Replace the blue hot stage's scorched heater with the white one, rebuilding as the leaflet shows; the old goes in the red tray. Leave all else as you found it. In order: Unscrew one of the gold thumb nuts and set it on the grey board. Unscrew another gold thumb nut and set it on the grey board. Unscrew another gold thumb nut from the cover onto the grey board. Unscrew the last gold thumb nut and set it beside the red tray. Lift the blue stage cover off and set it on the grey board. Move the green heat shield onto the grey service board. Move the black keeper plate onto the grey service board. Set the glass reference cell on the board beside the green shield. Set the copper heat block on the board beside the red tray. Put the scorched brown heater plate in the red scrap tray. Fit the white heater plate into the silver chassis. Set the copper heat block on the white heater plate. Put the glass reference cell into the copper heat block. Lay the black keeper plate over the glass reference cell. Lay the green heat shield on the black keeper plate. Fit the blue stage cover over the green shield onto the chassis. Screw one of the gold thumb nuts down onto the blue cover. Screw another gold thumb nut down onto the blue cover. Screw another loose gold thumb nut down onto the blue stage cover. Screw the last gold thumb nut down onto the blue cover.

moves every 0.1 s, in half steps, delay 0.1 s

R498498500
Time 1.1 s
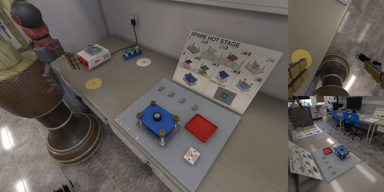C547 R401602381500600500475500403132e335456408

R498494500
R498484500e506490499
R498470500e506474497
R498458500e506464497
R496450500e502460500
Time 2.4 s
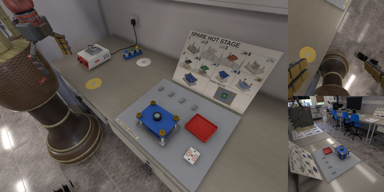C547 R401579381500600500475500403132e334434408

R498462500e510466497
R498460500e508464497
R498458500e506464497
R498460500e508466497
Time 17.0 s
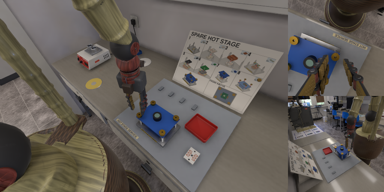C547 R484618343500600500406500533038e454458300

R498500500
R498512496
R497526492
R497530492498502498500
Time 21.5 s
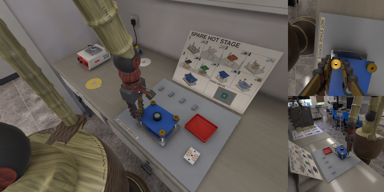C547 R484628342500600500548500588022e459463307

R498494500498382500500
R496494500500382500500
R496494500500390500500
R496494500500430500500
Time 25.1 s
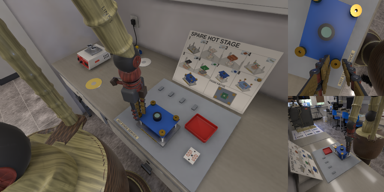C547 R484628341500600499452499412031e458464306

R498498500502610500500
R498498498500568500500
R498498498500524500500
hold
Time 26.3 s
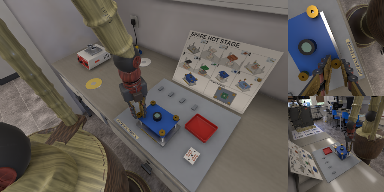C547 R484628342500600500411500454023e458464306

R498496498500400500500
R498496498500384500500
R498496498500382500500
R498496498500382500500
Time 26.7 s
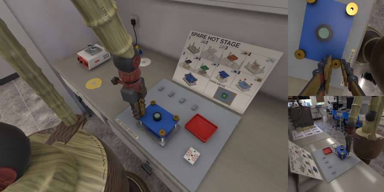C547 R484628341500600500465500406023e458464306

R498496498500382500500
R498496498500380500500
R498496498500380500500
R498496498498382500500
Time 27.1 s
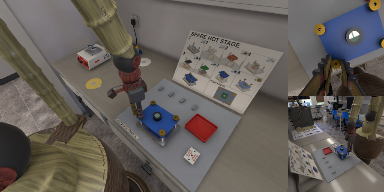C547 R484628342500600500551500414023e458464306

R498496498498382500500
R498496498500380500500
R498496498500382500500
R498496498498382500500e505500510
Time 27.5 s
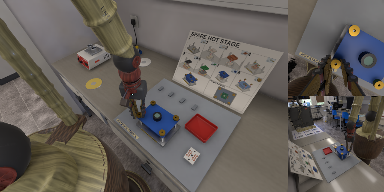C547 R484628342500600500599500486023e458464306

R498496498498380500500
R498496498500380500500
R498496498500382500500
R498496498498382500500
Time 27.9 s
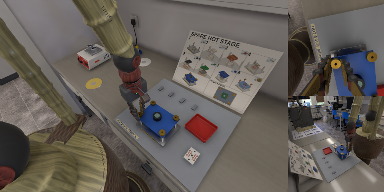C547 R484628342500600500573500568023e459463306

R498496498498382500500
R498496498500382500500
R498496498500380500500
R498496498500380500500
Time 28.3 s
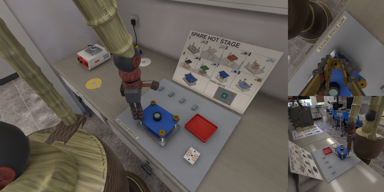C547 R484628342500600500493500600023e459463307

R498496498500390500500
R498496498500432498500
R498496498500474498500
R498496498500496500500
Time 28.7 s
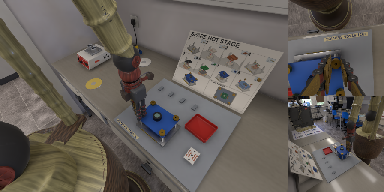C547 R484628342500600500435500576023e458463307

hold
hold
R498496498500504500508
R498496498500508500500
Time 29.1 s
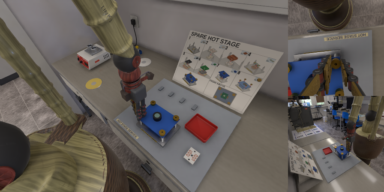C547 R484628342500600500434500575023e458463307

R498496500500524498500
R498496500500544498500
R498496500500576500500
R498498500500604500500
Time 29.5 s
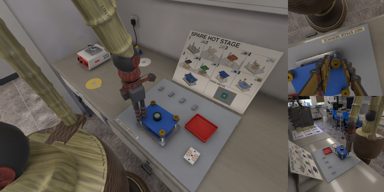C547 R484628342500600500455500589031e458463307

R498498498500616500500
R498498498500620500500
R500496498500620498500
R498496498500620498500
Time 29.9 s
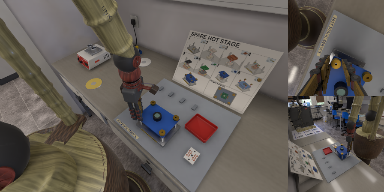C547 R484628342500600500540500592031e458463306

R498496500500620500500
R498498498500620500500
R498498498500618500500
R498498498500618498500
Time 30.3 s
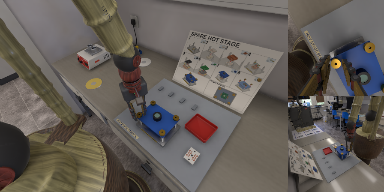C547 R484628342500600500597500526031e458464306

R498496498500620498500
R498496498500620500500
R498496498502620500500
R498498498500620500500
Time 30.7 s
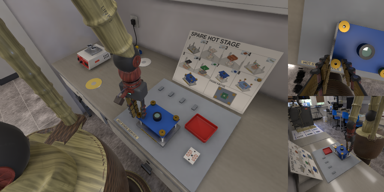C547 R484628342500600500581500441031e458464306

R496498498500618500500
R496496500500618498500
R496496500500620498500
R496496500500620500500
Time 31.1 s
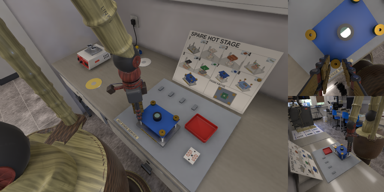C547 R484628341500600499504499400031e458464306

R498496498502620500500
R498498498500610498500
R496498498500568500500
R496498500500524500500
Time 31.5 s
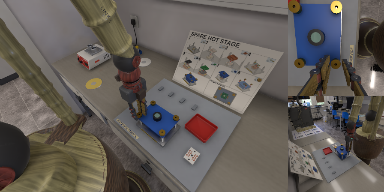C547 R484628341500600499429500429031e458464306

hold
hold
R498496498500498500489
R498496498500496500500
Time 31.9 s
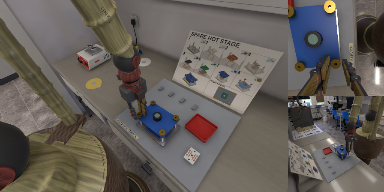C547 R484628342500600500426500432031e458464306

R498496498500492500500
R498498498500486500500
R498498500500478500500
R498496500500464500500
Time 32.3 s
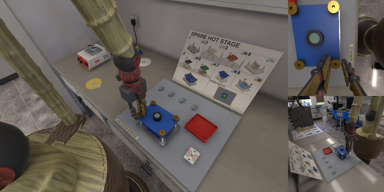C547 R484628341500600499432500427025e458464306

R496496498500430500500
R496496498500398500500
R496496498500386500500
R496496498500382500500
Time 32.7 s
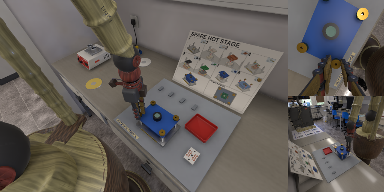C547 R484628342500600499484500401023e458464306

R498496498500382502500
R498496498500382502500
R498496498500380500500
R498496498500380500500
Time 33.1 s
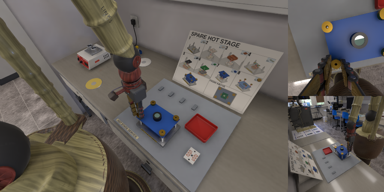C547 R484628342500600500567500425023e458464306

R498496498500382500500
R498496498498382500500
R498496498498382500500
R498496498500382500500
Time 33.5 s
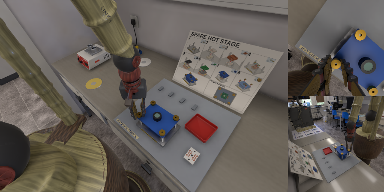C547 R484628342500600500600500505023e458464306

R498496498500382500500
R498496498500380500500
R498496498498380500500
R498496498498382500500
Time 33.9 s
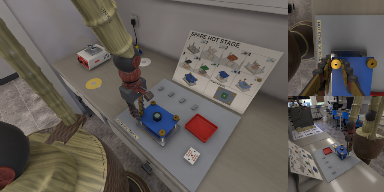C547 R484628342500600500558500581023e458464306

R498496498500382500500
R498496498500382500500
R498496500500382500500
R498496500500388500500
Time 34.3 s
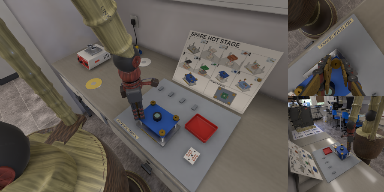C547 R484628342500600500474500597023e458464306

R498496500500430500500
hold
R498496500500496500500
hold
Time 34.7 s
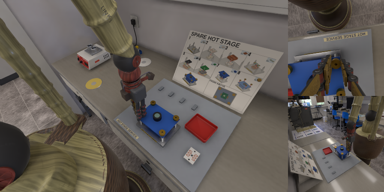C547 R484628342500600500437500577023e458464306

hold
R498496500500504498508
R498496500500508498500
R498496500500522500500
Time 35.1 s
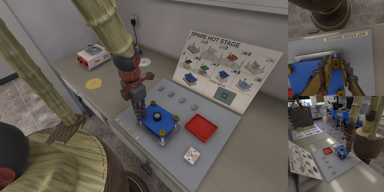C547 R484628342500600499438501578023e458464306

R498496500500544500500
R498496498500576500500
R498498496500604498500
R498498498500616498500
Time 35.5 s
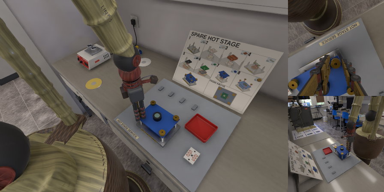C547 R484627342500600499477501597031e458464306

R498496498502618500500
R498496498502618500500
R498498498500618500500
R498498498500618500500
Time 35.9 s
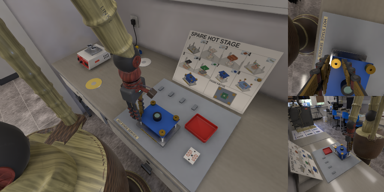C547 R484627342500600500561500580031e458464305

R498496498500618498500
R498496498500620498500
R498496498500620500500
R498498498500618500500
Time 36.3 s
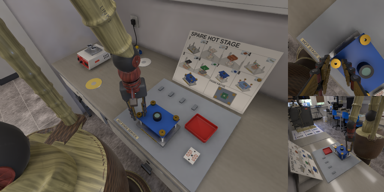C547 R484627341501600500600499502031e458464305

R498498498500618500500
R496498498500618500500
R496496498500618500500
R496496498500618500500
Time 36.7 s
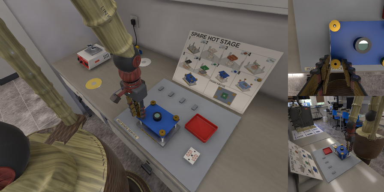C547 R484627341500600500565500424031e458464305

R496498498500618498500
R496498498500618498500
R496496500502618500500
R498496500502618500500
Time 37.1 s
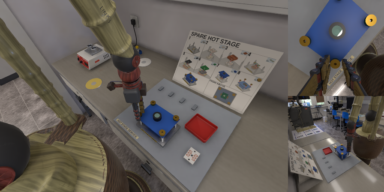C547 R484627341500600499482500402031e457464305

R498498498500610500500
R498498500500570500500
R498496500
R498496500500504498500
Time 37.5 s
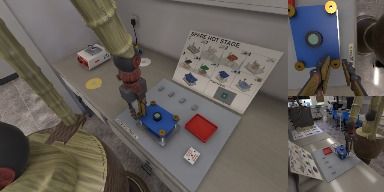C547 R484628341500600500427500432031e457464305

hold
hold
R498496498500496500489
R498496498500494500500
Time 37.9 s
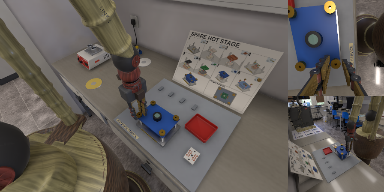C547 R484627341501600500426500432031e457464305

R498498498500492500500
R496498498500486500500
R496498498500478500500
R498496498500464500500
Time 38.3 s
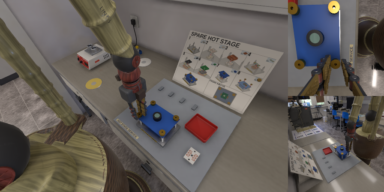C547 R484627342500600500433500426024e457464305

R498496496500432500500
R498496496500400500500
R498496496500384500500
R498496496498380500500
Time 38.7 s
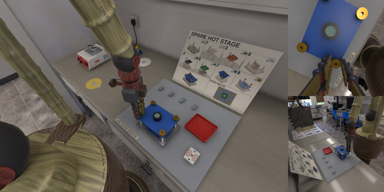C547 R484627342500600500484500401023e457464305

R498496498498380500500
R498496498498380500500
R498496498500380500500
R498496498500382500500
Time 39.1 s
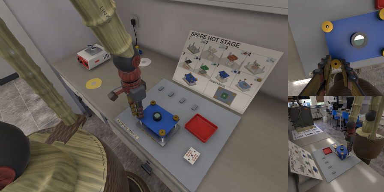C547 R484627342500600500567500426023e457464305

R498496498498382500500
R498496498498382500500
R498496498498382500500
R498496498500380500500
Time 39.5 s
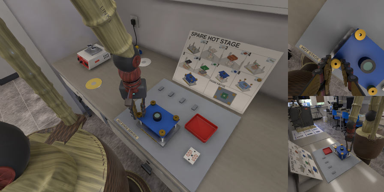C547 R484627342500600500600500505023e458464305

R498496498500380500500
R498496498500382500500
R496496498498382500500
R496496498498382500500
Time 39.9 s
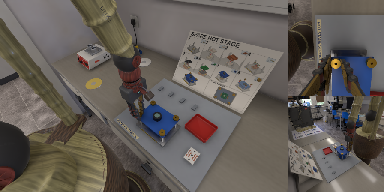C547 R484627342500600500558500581023e458464305

R496494498500382500500
R496494498500380500500
R496494498500380500500
R496496498498390500500
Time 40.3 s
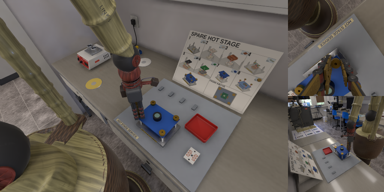C547 R484627342500600500473500596023e457463305

R498496498498432500500
R498496498500476500500
hold
R496496498500500500500
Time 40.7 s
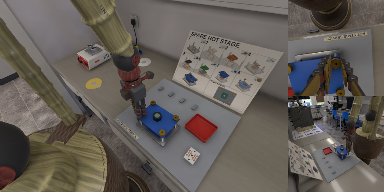C547 R484627342500600500436500577023e457463305

R498494498500504500500
R498482498500524500500
R500468500500548500500
R510462505500578500500
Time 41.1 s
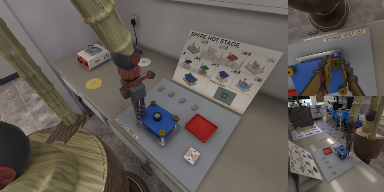C547 R484625341500600500446500584023e457463304

R525464514500600500500
R546478526500610500500
R565490536500612500500
R581496543500610500500
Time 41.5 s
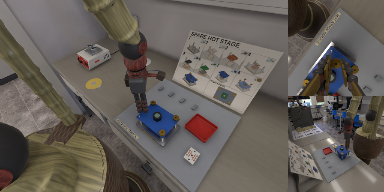C547 R492619346500600500518500598023e457461302

R590498546500610498500
R590506546500612498500
R583518543500612498500
R567536536500612498500
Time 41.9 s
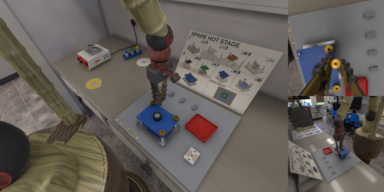C547 R511621356499600500585501553023e468466309

R552552528500610498500
R533572517500610498500
R517584509500608496500
R504578502500588496500
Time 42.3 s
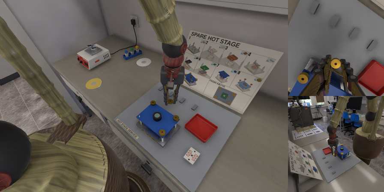C547 R522634362499600499596501472023e479477318

R498560500502564498500
R496538498502534498500
R496522496
R496508498
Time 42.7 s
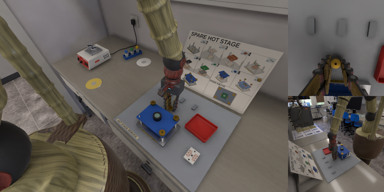C547 R523647362500600500578500437023e485487324

hold
R496500500500500500500
hold
R498496500
hold
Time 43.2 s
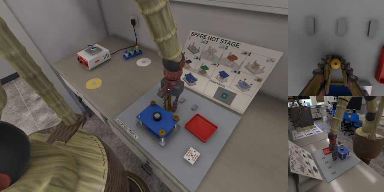C547 R523647362500600500578500437023e485487324

hold
hold
R498496498500500500515
hold
hold
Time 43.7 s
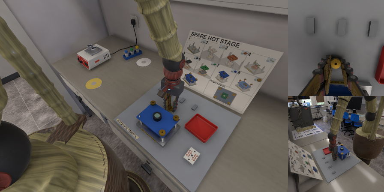C547 R523647362500600500578500437023e485487324

hold
hold
hold
hold
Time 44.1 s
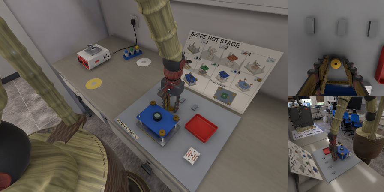C547 R523647362500600500578500437038e485487324

R496478498500518500500
R496454498500544500500
R494422498502572498500
R488404497500596500500
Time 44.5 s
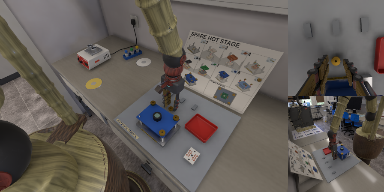C547 R522641362500600500562500421038e484484322

R478402496500608500500
R466418493500612500500
R451444490500612502500
R439466489500612502500
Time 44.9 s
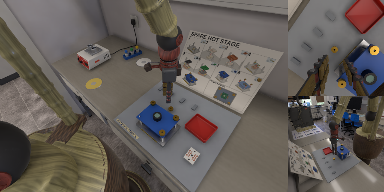C547 R517622361501600501486501401038e474471314

R433486488500612502500
R433498488500612500500
R447514489500612500500
R465528491500610502500
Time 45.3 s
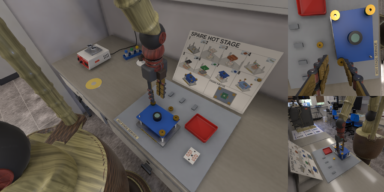C547 R503620359501600500417501445038e465466310

R484534495500592502500
R494532498500568500500
R496520500500540500500
hold
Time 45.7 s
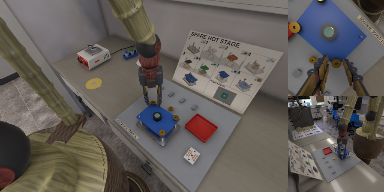C547 R500628358500600500400500503038e466469314

hold
hold
R498496498500500500477
hold
